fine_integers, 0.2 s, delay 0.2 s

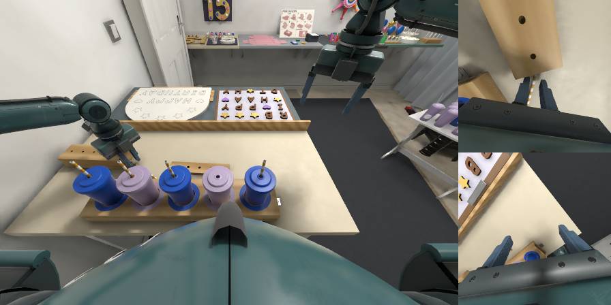R 470 -248 1084, 1 1 -100, -50 -87 -1, 94. L 445 340 879, 0 -1 -100, 85 -53 1, 21. Base. Head 0 48. Camera 108 0 1296, 67 0 -74, 0 -100 0
47037,-24818,108398,-30263,8114,-105,9426,44494,33960,87876,27402,15121,-71,2056,0,0,0,20,8393

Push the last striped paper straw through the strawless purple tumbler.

47045,-24817,108412,-30261,8115,-105,9426,44377,33926,86217,27396,15112,-49,2056,13,-2,1,42,8380
